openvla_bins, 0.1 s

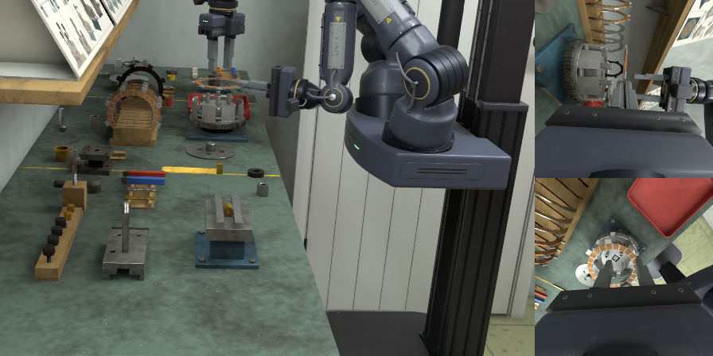R -112 -269 1814, -7 94 33, 64 -21 73, 40. L -57 -214 1780, -95 -16 26, 7 -94 -32, 2. Base. Camera 507, 7 -94 -33

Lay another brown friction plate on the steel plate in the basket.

127 136 122 128 128 128 93 128 128 128 128 128 128 0 128 128 128
